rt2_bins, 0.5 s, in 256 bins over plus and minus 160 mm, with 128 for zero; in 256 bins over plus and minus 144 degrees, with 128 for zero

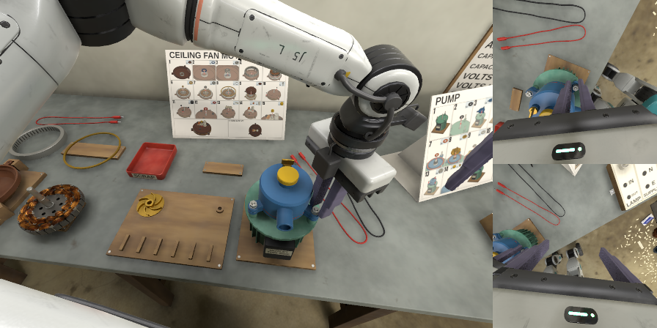R 380 -280 308, 0 0 -100, -50 -86 0, 128. L 408 -61 181, 0 0 -100, -78 -62 0, 18. Base. Head 15 48. Camera 146 20 560, 65 17 -74, 26 -97 0

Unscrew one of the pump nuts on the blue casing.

0 128 128 128 128 128 128 0 123 127 128 128 128 92 219 128 128 128 128 128
